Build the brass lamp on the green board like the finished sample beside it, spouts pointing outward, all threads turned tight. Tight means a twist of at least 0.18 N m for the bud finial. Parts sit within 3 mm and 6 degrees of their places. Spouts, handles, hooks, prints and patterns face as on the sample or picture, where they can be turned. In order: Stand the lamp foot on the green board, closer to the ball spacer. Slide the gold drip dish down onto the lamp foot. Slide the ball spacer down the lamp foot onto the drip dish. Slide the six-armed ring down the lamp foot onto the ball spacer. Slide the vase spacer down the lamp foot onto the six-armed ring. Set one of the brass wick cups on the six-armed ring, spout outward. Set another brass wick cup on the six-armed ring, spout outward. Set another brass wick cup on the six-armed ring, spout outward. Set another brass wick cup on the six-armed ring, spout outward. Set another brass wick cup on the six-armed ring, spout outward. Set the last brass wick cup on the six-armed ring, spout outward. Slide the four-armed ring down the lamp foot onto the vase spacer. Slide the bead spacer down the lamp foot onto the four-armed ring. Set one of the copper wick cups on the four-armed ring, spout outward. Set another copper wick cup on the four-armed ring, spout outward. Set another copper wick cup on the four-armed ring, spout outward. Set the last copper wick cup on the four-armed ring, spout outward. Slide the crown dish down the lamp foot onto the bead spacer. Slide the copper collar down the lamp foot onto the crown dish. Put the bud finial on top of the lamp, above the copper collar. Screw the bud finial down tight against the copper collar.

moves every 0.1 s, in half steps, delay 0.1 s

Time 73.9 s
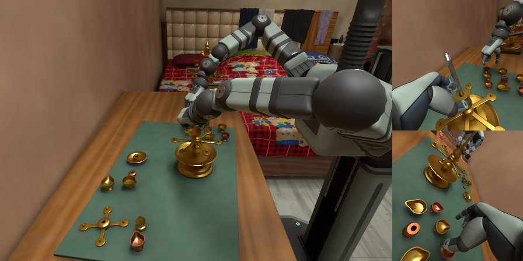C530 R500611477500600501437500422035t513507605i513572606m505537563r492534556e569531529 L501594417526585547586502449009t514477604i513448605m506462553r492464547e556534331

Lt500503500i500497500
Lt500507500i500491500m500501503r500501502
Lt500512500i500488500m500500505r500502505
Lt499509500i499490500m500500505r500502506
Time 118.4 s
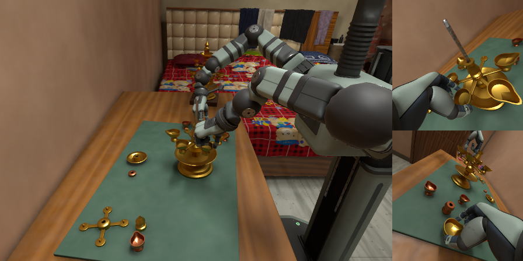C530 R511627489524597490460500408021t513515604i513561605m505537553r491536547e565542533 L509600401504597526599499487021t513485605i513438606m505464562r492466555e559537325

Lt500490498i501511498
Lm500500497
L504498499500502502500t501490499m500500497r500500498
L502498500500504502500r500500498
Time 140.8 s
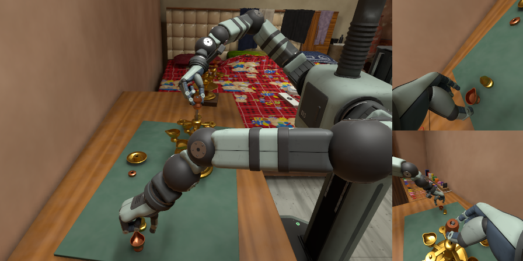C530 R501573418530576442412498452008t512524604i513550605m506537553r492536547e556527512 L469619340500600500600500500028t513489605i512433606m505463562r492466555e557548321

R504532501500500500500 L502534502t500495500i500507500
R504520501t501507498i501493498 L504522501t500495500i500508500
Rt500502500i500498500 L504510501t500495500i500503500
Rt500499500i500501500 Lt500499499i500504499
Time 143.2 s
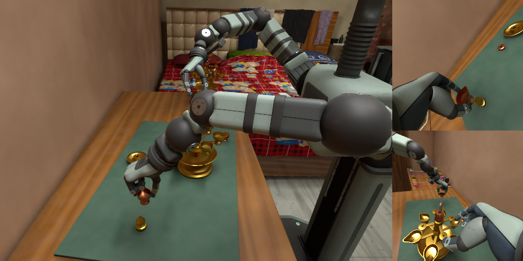C530 R503570439530585456418498442030t512510604i513569606m506537562r492534555e566524520 L471603357500600501600500493018t513483604i512442605m505462553r492464547e556539326

R557528560524474518500 L515416576500512500500
R563546551522474520500e540502529 L516418578500512500500
R564560544520472520500e535510532 L518420580500512500500
R562568543518472521500e531516531 L523424583500514500500
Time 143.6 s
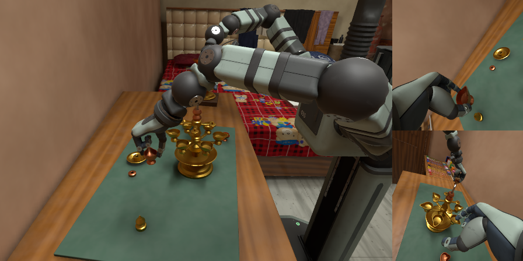C530 R514576453523594476431499428030t512510604i513569606m506537562r492534555e577522526 L473585374500600501599500484018t513483604i512442605m505462553r492464547e556529335

R559576541518472521500e529520531 L525428587500516500500
R557582542516470521500e522538538 L527430586500518500500
R553584540514470520500e512564549 L532436587500520500500
R549590539512470520500e508576551 L536442591500522500500
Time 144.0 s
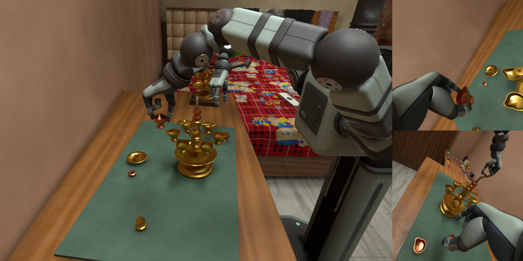C530 R527594464510599493450499413030t512510604i513569606m506537562r492534555e584532537 L479568394500600501596500471018t513483604i512442605m505462553r492464547e557520348

R539582531509476516500e507562537 L541452592500522498500
R524566520506484511500 L547462593500520500500
R514542507503492505500 L554484589500520500500
R506516501 L561510580500518500500
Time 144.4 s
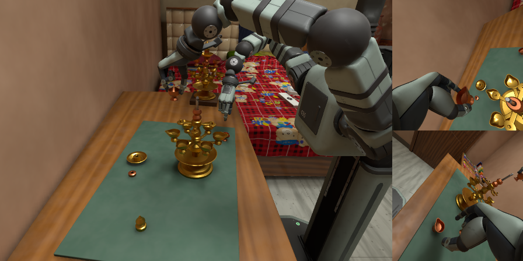C530 R534611470500600500463500407030t512510604i513569606m506537562r492534555e585542543 L487559414500600500590500457018t513483604i512442605m505462553r492464547e559515357

L562536567502516500500
L562558555502512500500
L549564539502508500500e479520498
L529554523500506500500e477522498
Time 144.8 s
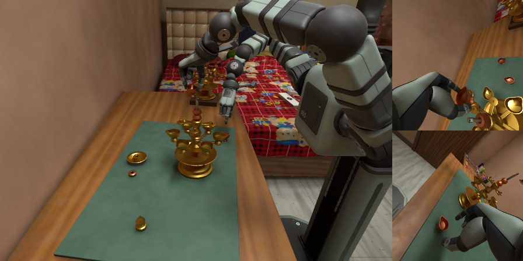C530 R534612470500600500464500407030t512510604i513569606m506537562r492534555e585542543 L500568428500600500585500448018t513483604i512442605m505462553r492464547e557517358

L514538509
hold
hold
hold
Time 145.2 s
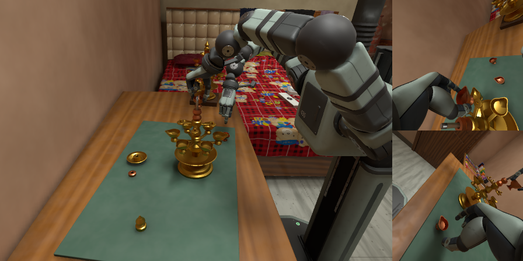C530 R534612470500600500464500407030t512510604i513569606m506537562r492534555e585542543 L502575431500600500584500446018t513483604i512442605m505462553r492464547e555519358

hold
R502498498
R501498496 L501500494
hold
R501498496
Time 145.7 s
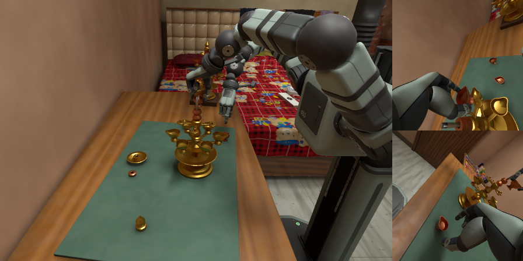C530 R534611470500600500464500407030t512510604i513569606m506537562r492534555e585542543 L502575430500600500584500446018t513483604i512442605m505462553r492464547e555519357

L504498497
hold
hold
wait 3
R498508490 L502512498
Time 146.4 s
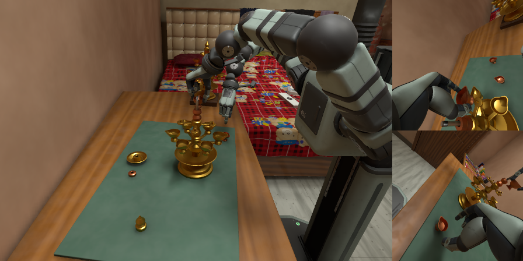C530 R534611470500600500464500407030t512510604i513569606m506537562r492534555e585541543 L502575430500600500584500446018t513483604i512442605m505462553r492464547e555519357

R494518481 L502524500500502500500
R491534473 L500530500
R490546471t500502500i500499500 L500526498
R496550480t500505500i500495500 L504520497
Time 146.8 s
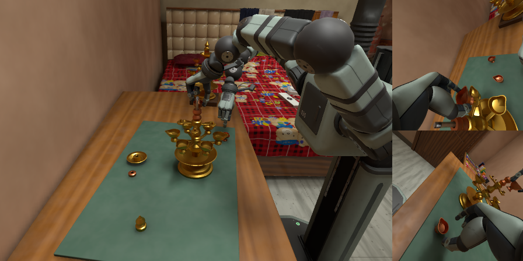C530 R532617466500600500464500407030t512510604i513569606m506537562r492534555e577540539 L502580430500600500584500445018t513483604i512442605m505462553r492464547e553521357

R502546491500500502500 L504514497
R504536497t500505500i500495500 L504506499
R502522500t500504500i500494500
R502510500t500504500i500494500
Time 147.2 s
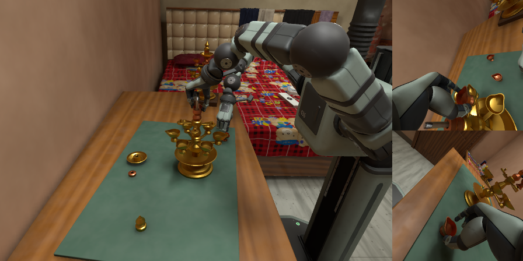C530 R531626464500600500464500407023t513515605i513564606m506537562r492534555e572542538 L502582430500600500584500445018t513483604i512442605m505462553r492464547e553521356

Rt500504500i500493500
Rt500504500i500493500
Rt500502500i500496499
Rt501507499i501493498m500500499r500500499
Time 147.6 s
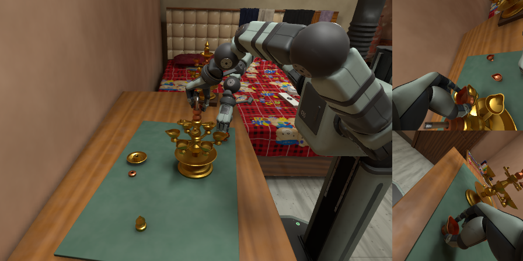C530 R531627464500600500464500407018t513517605i513559606m506537562r492534555e572543538 L502582430500600500584500445018t513483604i512442605m505462553r492464547e553521356

Rt501510498i501491497m500500497r500500497
Ri501492498
Rt500511498i501490498m500500497
Rt500510498m500500497r500500498
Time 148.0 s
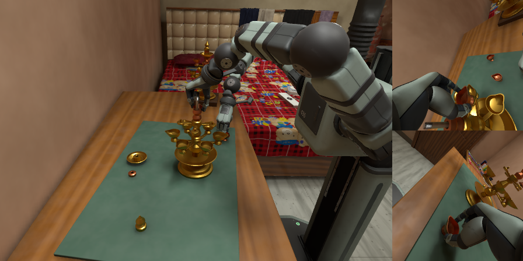C530 R531627464500600500464500407017t513518605i513558605m506537559r492534553e572543538 L502582430500600500584500445018t513483604i512442605m505462553r492464547e553521356

Rr500500498 L502504498
L502508498t499493499i501506499
Rm500500497r500500498 Lt500498500i501502500
Lt500501500i500499500
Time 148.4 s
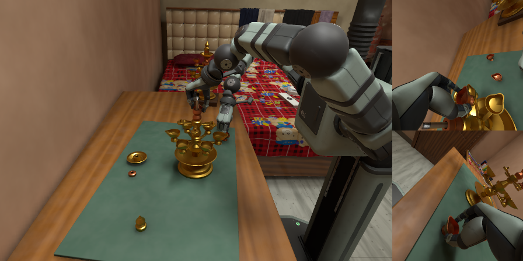C530 R531627464500600500464500407017t513518605i513558606m506537557r492534551e572543538 L502583430500600500584500445018t512483604i512442605m505462553r492464547e552522356

R502488498 L504498497
R502476498m500500498r500501498 Lt500501500i500499500
R495458493500502500500 Lt500501500i500499500
R487442488500504500500 L502496498t500503500i500497500
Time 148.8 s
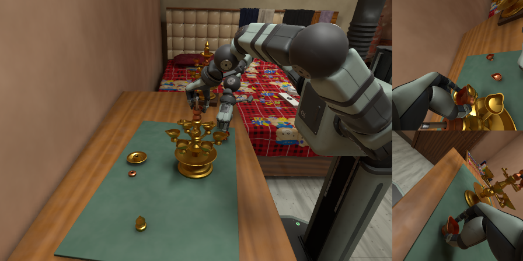C530 R531625464500600500464500407017t513518605i513558606m506537554r492534549e573542538 L502583430500600500584500445020t512485604i512441605m505462553r492464547e553522356

R478422482500508500500 L502482498t500506500i500492500m500501503r500501502
R473410477502510500500m500501499r500501499 L502468498t500506500i500491500m500501506r500502505
R470402473502512500500 L502452491t500504500m500501507r500503506
R471402469500512500500e502456469 L502442481500498500500m500501506r500502505
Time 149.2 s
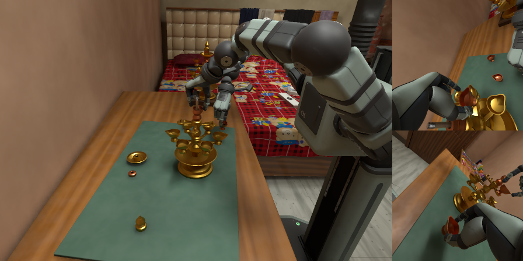C530 R526607460500600501458500409017t513518605i513558606m506538553r492535548e576530533 L502579430500600500584500445029t512490604i512433605m505463556r492466550e555519356

R474404460500514500500 L500438457m500500504r500500504
R476408452500514500500 L497442433500496500500m500500503r500499503
R480412443500516500500 L498456411500494500500
R485414434500518500500 L502472398500494500500e527508429
